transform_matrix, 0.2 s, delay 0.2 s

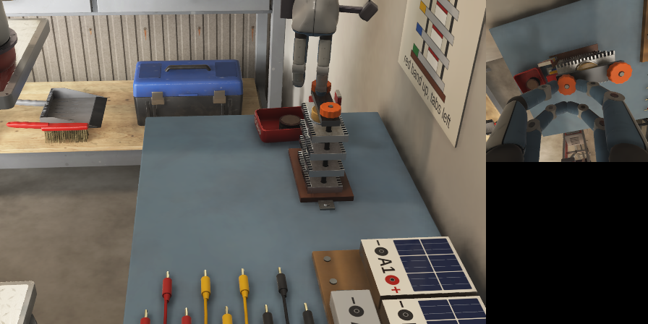R 811 -145 1001, 0 0 -100, -22 -98 0, 22, tips 18 -19 146, 18 19 146, -18 4 141, -18 -5 141. Camera 630 -1082 1455, 7 84 -54, 100 -7 1
matrix: 0.976 -0.216 -0.001 0.811 -0.216 -0.976 -0.005 -0.145 0.000 0.005 -1.000 1.001; gripper: 0.022; thumb: 0.018 -0.019 0.146; index: 0.018 0.019 0.146; middle: -0.018 0.004 0.141; ring: -0.018 -0.005 0.141

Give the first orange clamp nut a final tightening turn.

matrix: 0.847 -0.532 0.007 0.813 -0.532 -0.847 -0.003 -0.139 0.007 -0.001 -1.000 1.002; gripper: 0.007; thumb: 0.019 0.020 0.122; index: 0.018 -0.034 0.107; middle: -0.018 -0.032 0.112; ring: -0.018 0.032 0.112
